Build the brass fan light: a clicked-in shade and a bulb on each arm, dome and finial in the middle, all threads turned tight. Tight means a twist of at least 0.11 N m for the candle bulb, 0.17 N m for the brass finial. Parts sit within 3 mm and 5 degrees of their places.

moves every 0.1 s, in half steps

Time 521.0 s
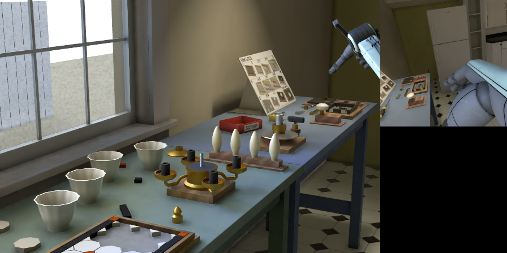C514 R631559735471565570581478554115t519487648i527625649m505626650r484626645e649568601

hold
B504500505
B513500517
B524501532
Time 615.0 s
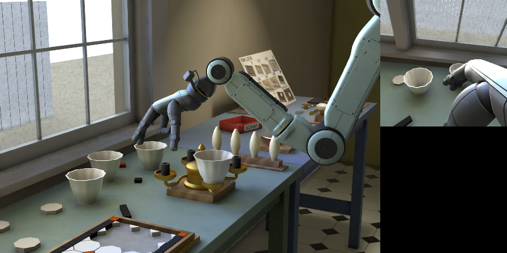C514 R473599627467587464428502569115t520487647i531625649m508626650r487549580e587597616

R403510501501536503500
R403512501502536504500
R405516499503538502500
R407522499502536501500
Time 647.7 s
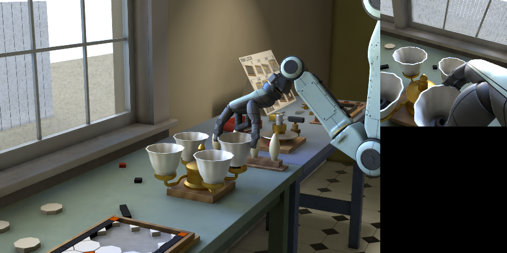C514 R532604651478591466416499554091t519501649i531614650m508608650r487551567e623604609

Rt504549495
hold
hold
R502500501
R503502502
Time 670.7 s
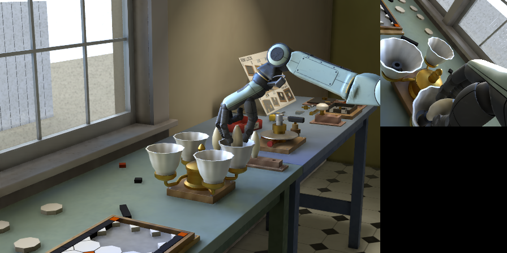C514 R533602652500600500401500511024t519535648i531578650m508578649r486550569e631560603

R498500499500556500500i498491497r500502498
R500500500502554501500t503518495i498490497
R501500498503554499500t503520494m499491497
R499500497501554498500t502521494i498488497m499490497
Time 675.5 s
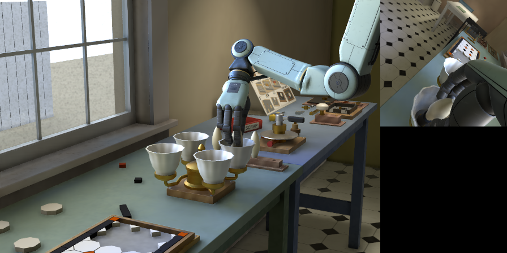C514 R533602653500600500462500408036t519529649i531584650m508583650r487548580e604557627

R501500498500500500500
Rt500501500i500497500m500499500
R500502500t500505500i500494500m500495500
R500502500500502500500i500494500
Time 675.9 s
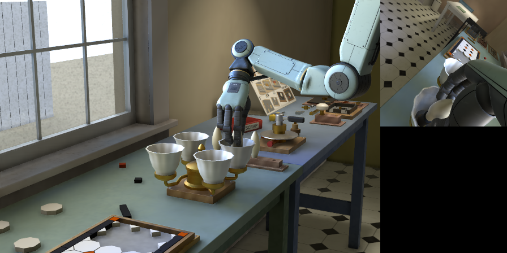C514 R533602653500600500462500408032t519530649i531581650m508582650r487548580e604557627

Rt500504500i500496500m500495500
R500500500500504500500t501504499i499496499m500498499
R500500500500510500500t502520494i498489496m499491496r500501497
R500500500500518500500t504533488i497483494m499485493r500500496
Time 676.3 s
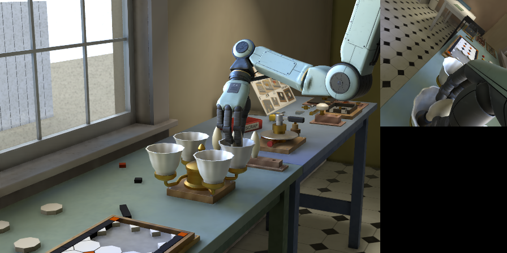C514 R533602652500600500458500409025t519533648i531577650m508578649r486548579e605557626

R500500500500548500500t504534488i497483494m499485494
R501500498500580500500t504533488i497482494m499485494r500500497
R501500498500592500500t504532488i498483494r500500497
R501500498502592501500t503528490i498484495m500487495r500500497
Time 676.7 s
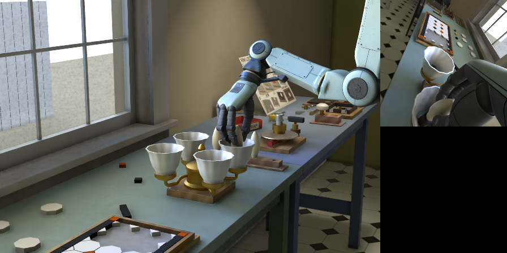C514 R533602652500600500419500441023t519535648i531577650m507578649r486548574e616560617

R501500498502584501500t503525492i498486496m500488496r500501497
R501500498502576501500t503523493i498487496m500489496r500501497
R500500500502570501500t503521493i498488496m500490496r500501497
R501500498502564501500t503519495i498489497m500491497r500501497
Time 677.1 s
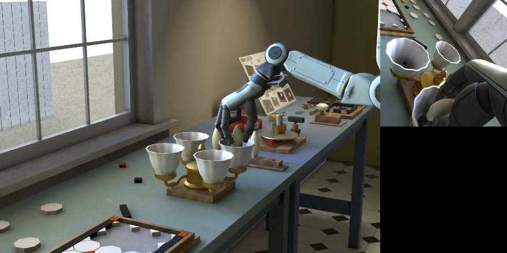C514 R533602652500600500400500497024t518535648i531577650m508578649r486549570e629560605

R501500498500558500500t503517495i498490497m500492497
R500500500500556500500r500501498
R500500500502554501500t503516495i498490497r500502499
R501500498503552499500t502517495
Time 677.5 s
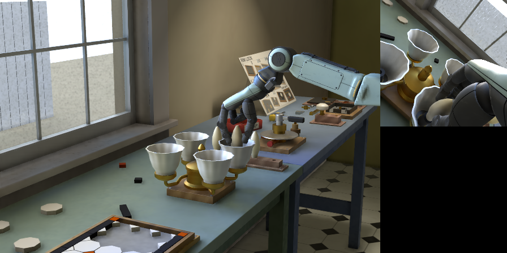C514 R533602652500600500408500540024t519534648i531577650m508578649r486551568e636559602

R499500497501550498500t502519495i498489497m499491497
R500500500500552500500t502521494i498488497m499490497
R500500500500554500500m500490496
R501500498500556500500
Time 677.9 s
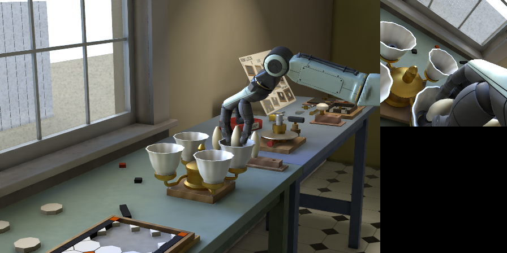C514 R533602652500600500431500572024t519534648i531577650m508578650r486552568e637559605

R500500500500558500500t502519495i498489497m500492497
R500500500498562499500t502517495i498490497
R498502499498568499500t502516495
R498502499498574499500t502516496i499491497m500493497
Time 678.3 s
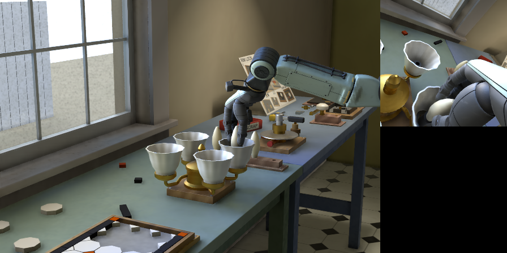C514 R533602652499600500472500596024t519534648i531577650m508578649r486552568e629560608

R501500498499580497500
R499500497501558498500t502518495i498490497m500492497
R498500499501524498500i498489497
R500500500498504499500t502519495m499491497
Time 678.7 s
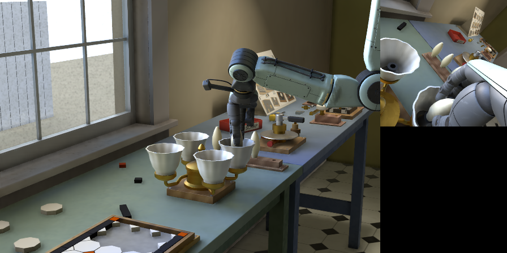C514 R532602652500600501513499599024t519534648i531577650m508578649r486552568e617560610

hold
Rt502517495i498490497m500492497
Rt501508498i499496499m500496499
R501500498500498500500t500499500i500500499m501500500
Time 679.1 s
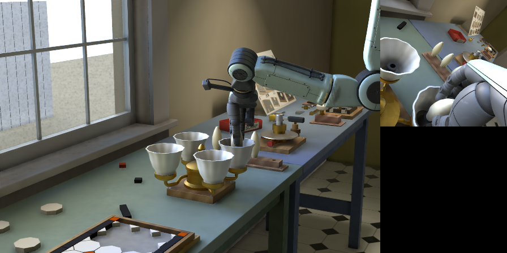C514 R532602652500600500512500599024t519534648i531577650m508578650r486552568e617560610

Ri500501500m500501500
R500500500500496500500t500499500
R500500500500494500500i500501500m500501500
R500500500500490500500t500498500i500501500m500502500
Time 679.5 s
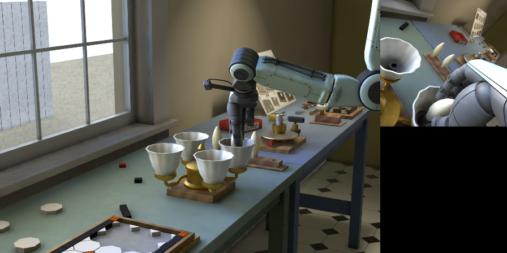C514 R533602652500600500509499600028t519532648i531579650m508580650r486552568e618560610

R500502500500466500500t500496500i500504500m500505500
R500502500500436500500
R503498499499426502500t500498500i500503500m500501500r500498504
R503498499499428502500r500499506
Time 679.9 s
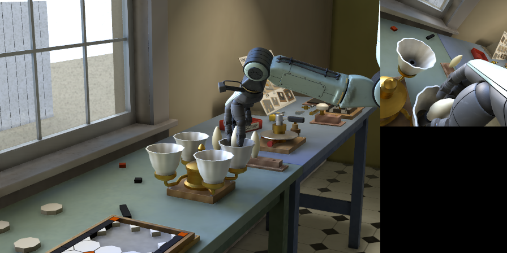C514 R533603652501600500471500596036t519529648i531583650m508584650r486551569e629560609

R502498501502432501500i499500500r500499506
R500500500502438501500r500499506
R500500500499442502500r500498505
R502500501499446502500m500501500r500498504
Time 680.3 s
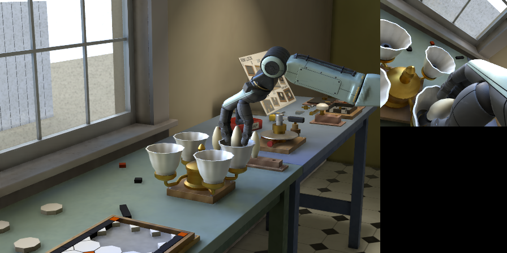C514 R533603652501600500429501571036t519529648i531583650m508583650r487549577e637559605

R502498501499448502500
R501500503499448502500
R499500502500448500500r500500501
R499500502500446500500
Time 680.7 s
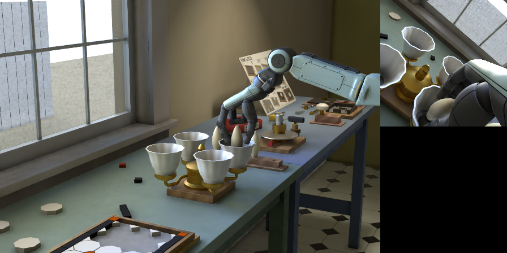C514 R533603652500600500407500538036t519529648i530583650m508584650r487548579e636559602

R500500500500444500500
R502500501500442500500
R501500503500440500500
R499500502500434500500
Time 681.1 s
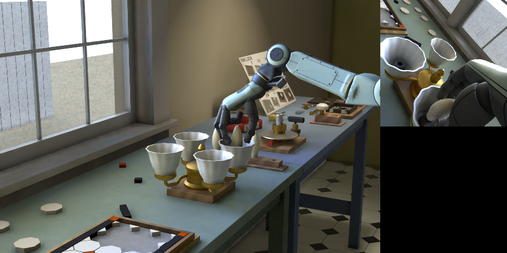C514 R533602652500600501400500494036t519529648i530583650m508584650r487548580e629560605

R499500502498428499500
R499500502498422499500
R499500502498414499500
R499500502499406497500
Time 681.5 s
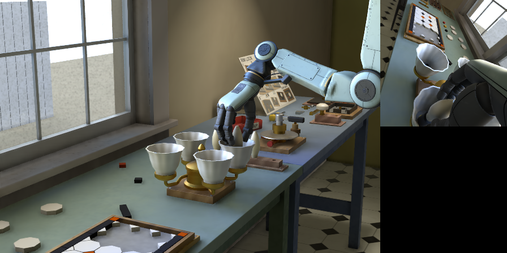C514 R533603652499600500415500447036t519529648i530583650m508584650r487548580e616560617

R499500502501402498500
R500500500499424497500
R500498500499464497500
hold
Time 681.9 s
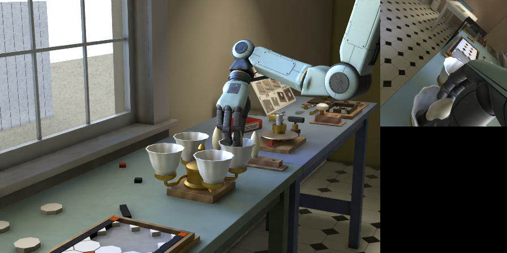C514 R532602653499600500462500408036t519529648i530583650m508584650r487548580e604557627

hold
hold
R500502500t501503500i500496500m500497500
R500502500500502500500t501505500i500494500m500495500
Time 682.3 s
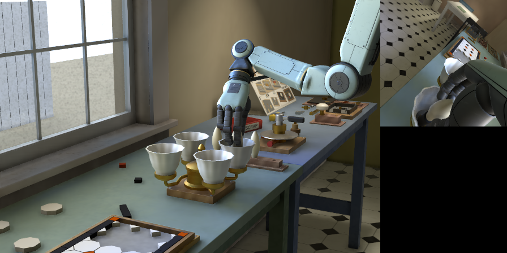C514 R533602653500600500462500408034t519529648i530582650m508583650r487548580e604557627

R501500498500504500500i500494500m500495500
R501500498500504500500t500504500i500499500m500495500
R500500500500508500500t500506499i500496499m500497499r500500499
R500500500500520500500t502521493i499488496m500491496r500500497
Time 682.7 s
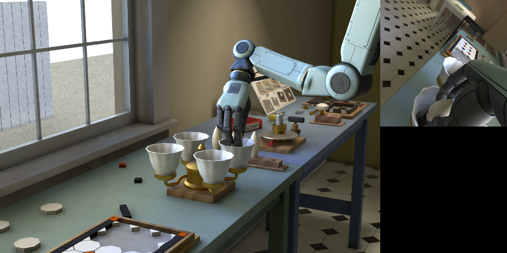C514 R533602652500600500458500409027t519533649i531579650m508579650r487548580e605557626

R500500500500552500500t503529490i498485495m499488494r500500496
R501500498500584500500t503525492i498487496m499490496r500500496
R501500498500594500500t503526492i498486496m499488496r500500497
R501500498502590501500t504530490i497484495m500486495r500500497
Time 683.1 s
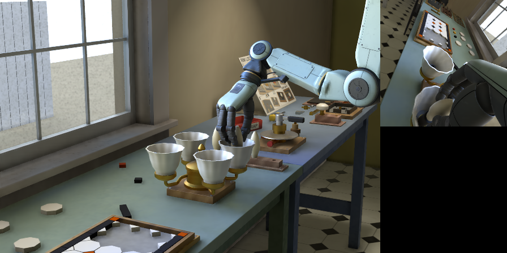C514 R533603652501600500418500443024t519535648i531577650m507578649r487548575e616560616

R501500498502582501500t504531489i497483495r500501497
R501500498502576501500t504527491i497485495m500487495r500501497
R501500498502568501500t504524493i498487496m500489496r500501497
R501500498502562501500t503521493i498488496m500490496r500501497
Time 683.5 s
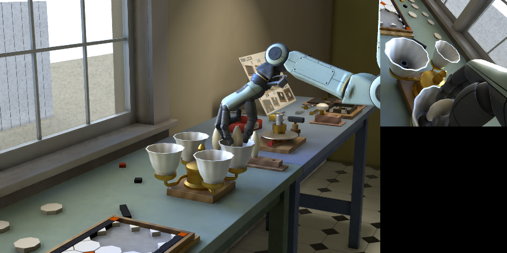C514 R533602652500600500400500498024t519535648i531577650m508578649r487549571e629560605

R501500498500558500500t503519495i498489497m500491497r500501497
R501500498500556500500t503517495i498490497m500492497r500501498
R501500498503554499500t503516496r500502499
R501502498503552499500t503515496i499491497m500493497
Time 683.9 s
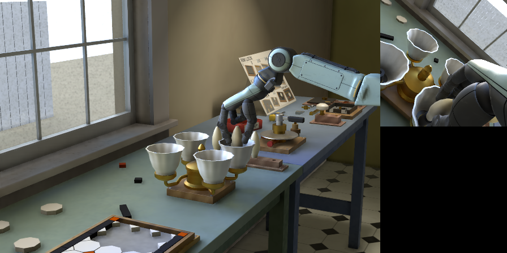C514 R533602652500600500409500541024t519534648i531577650m508578650r486551568e636559602

R501502498500550500500t502515496
R501500498500550500500
R499500497501552498500t502517495i498489497m499492497
R499500497501556498500t503519495m499491497
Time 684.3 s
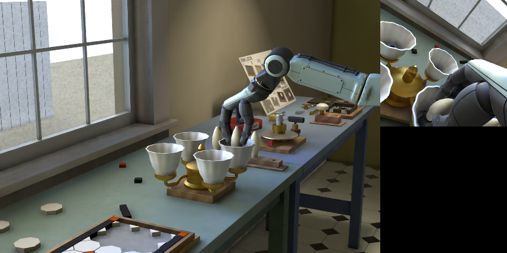C514 R533603652499600500431500572024t519535648i531577650m508578649r486552568e637559604

R500500500501558498500i498488497
R500500500501562498500t503519494
R498502499498566499500
R498502499498574499500t502517495i498489497m500492497
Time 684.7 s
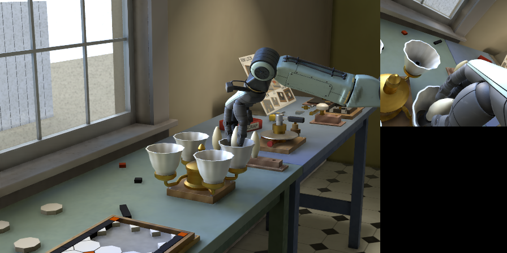C514 R533603652499600500472500596024t520535648i532577650m507578649r486552568e629560608

R498500499498580499500
R498500499501558498500t502516496i498490497m500493498
R498500499501524498500
Rt502515496
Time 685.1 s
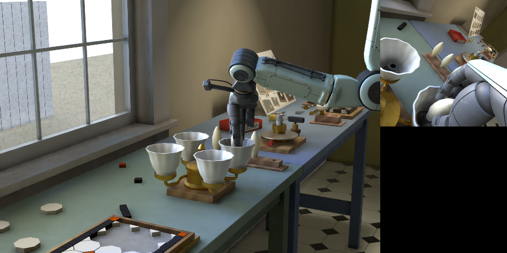C514 R532603652500600501513499599024t519535648i531577650m508578650r486552568e618560610

R501500498498500499500
Rt502511497i498492498m500495498
Rt501509498i498493498m500496498
Rt501504499i499497499m500498499
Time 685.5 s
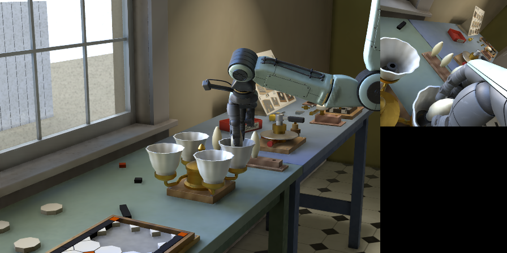C514 R532603652500600501513499599025t520534648i531578650m508578650r486552568e617560610

R501500498500498500500t500501500i501500500m500499500
R500500500500496500500t500499500m500500501
Ri500501500m500501500
R500502500500494500500t500499500
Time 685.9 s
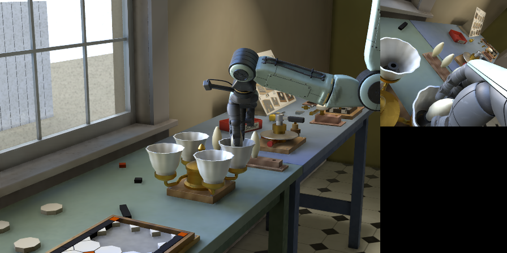C514 R533603652500600501511499599028t520533649i532579651m508579650r486552568e618560610

R500502500500488500500t500498500i499502500m500502500
R501500498498466499500t500495500i500505500m500505500r500499502
R501500498498438499500r500498506
R504500501499426502500t500498500i500502500m500502500r500499506
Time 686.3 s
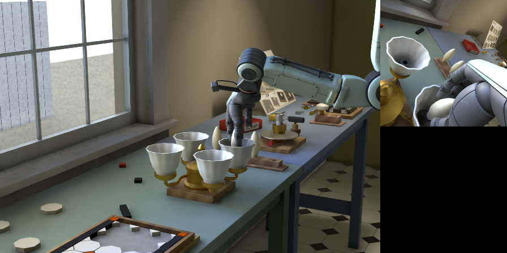C514 R532603652501600500492500600035t520529649i531583651m508583650r487551569e625560609

R503498502501428503500r500499507
R502498501501432503500r500499506
R500500500502438501500r500498504
R500500500500442500500r500499502
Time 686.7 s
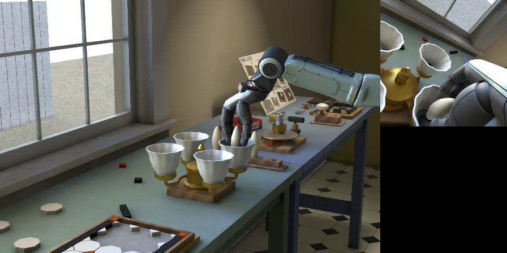C514 R533603652501600500438500578037t520528649i531584651m508584650r487549578e636559606

R500500500499444502500m501500500
R499500502499448502500r500500501
R501500503499450502500
R502500501500448500500
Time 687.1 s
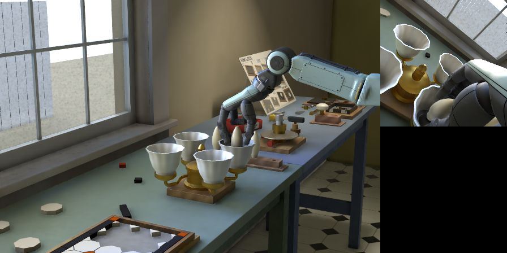C514 R533603652500600500412500547037t520528649i531584651m509584650r487549580e637559602

R500500500502446501500
R499500502500446500500
R501500503500442500500
R502500501500438500500
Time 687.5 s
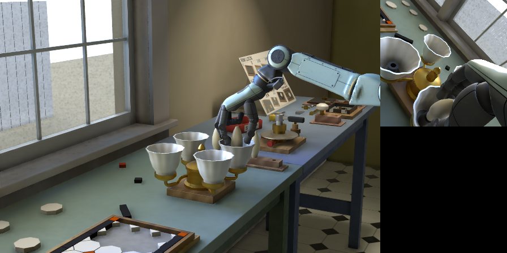C514 R533603652500600501400500506037t520528649i531584651m509584650r487549580e631560604

R500500500498434499500
R499500502498428499500
R499500502498420499500
R499500502499414497500
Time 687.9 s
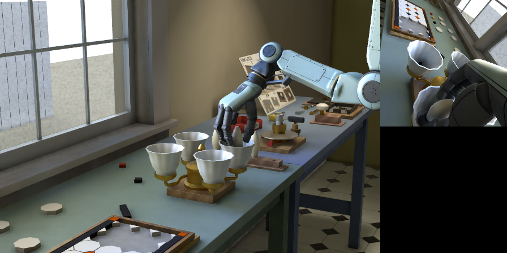C514 R533603652499600500412500453037t520528649i531584651m509584650r487549580e620560613

R499500502499408497500
R499500502498404499500
R500500500498424499500
R500500500499462497500
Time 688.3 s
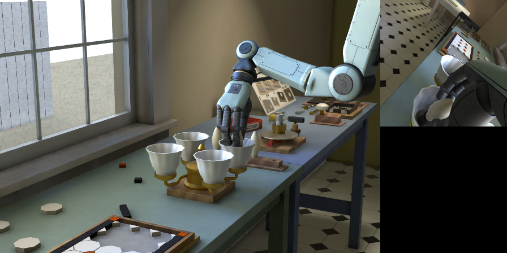C514 R533603653499600500458499409037t520528649i531584651m509584650r487549580e605557626

hold
hold
hold
hold
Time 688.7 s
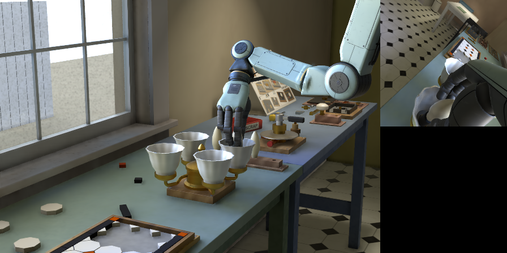C514 R533603652500600500462500407037t520528649i531584651m509584650r487549580e604557627

R498500499500502500500t500503500i499494499m500496500
Rt500505500i499493499m500494500
R500498500500502500500i500494500m500494500
R500500500500504500500t500504500i500497500m500496500
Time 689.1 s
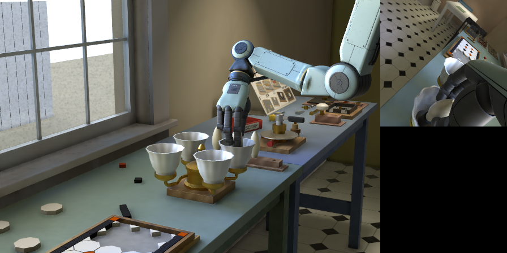C514 R533603652500600500461500408028t520531649i531578650m509579650r487549580e604557627

R500500500500510500500t501514496i499494498m499494497r500500498
R500500500500522500500t502528491i498487495m499487494r500500496
R500500500500552500500t503533488i498485495m499485493
R501500498502582501500t503530489m499486494r500500496
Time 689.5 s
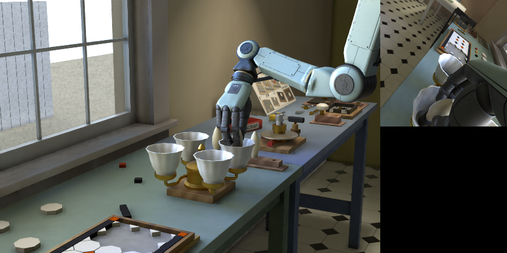C514 R533603653500600500442500418024t520534648i531577649m508577649r487549576e609558623

R501500498502592501500t503532488i498484495m499484494r500500497
R501500498500590500500t503530489i498485495m499485494r500500497
R501500498500582500500t503527491i498486496m500486495r500501497
R501500498502576501500t503523493i498488497m500488496r500501497
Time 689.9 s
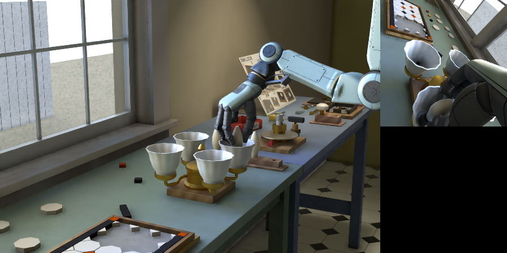C514 R533603652500600499404500472023t519535648i531576649m508577650r487549572e623560610

R501500498502568501500t503520494i498490497m500489496r500501497
R501500498502562501500t502518495i498491497m500491496r500501497
R501500498503558499500t502514496i498493498m500492497
R501500498501556498500m500493497r500501498
